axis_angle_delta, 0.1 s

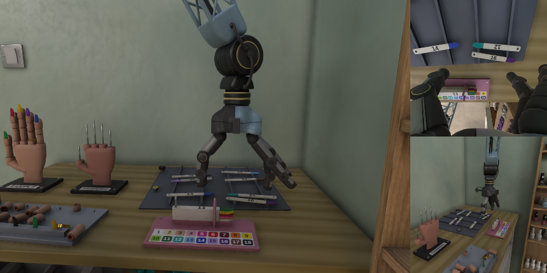R 397 -567 80, -1 0 -100, -30 -95 0, 131, tips 0 -79 176, 30 123 158, 0 75 179, -30 121 160. Base. Camera -134 -397 284, 97 -18 -18, -18 -98 0

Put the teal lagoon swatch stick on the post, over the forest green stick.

position: 2.5 -3.7 -1.0; rotation: 0.02 -0.16 -0.99 1.5; gripper: 13.3; thumb: 0.0 0.0 0.0; index: 0.0 0.1 -0.1; middle: 0.0 0.2 -0.1; ring: 0.0 0.4 -0.4
base: 0.0 0.0 0.0
